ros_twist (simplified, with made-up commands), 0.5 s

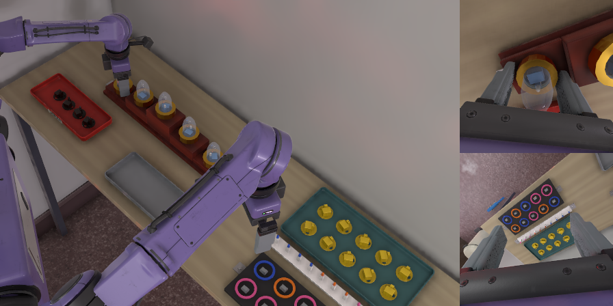R 519 -212 415, 0 0 -100, 0 100 0, 94. L 436 535 50, 0 0 -100, -9 -100 0, 62. Base. Camera 260 -685 1323, 24 55 -80, 94 -35 5

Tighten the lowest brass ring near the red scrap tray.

right_twist: {linear: {x: 0.000, y: 0.000, z: 0.000}, angular: {x: 0.00, y: 0.00, z: 0.00}}
right_gripper: {position: 0.094}
left_twist: {linear: {x: -0.018, y: -0.015, z: 0.136}, angular: {x: 0.00, y: 0.00, z: 0.00}}
left_gripper: {position: 0.062}
cmd_vel: {linear: {x: 0.000, y: 0.000}, angular: {z: 0.000}}
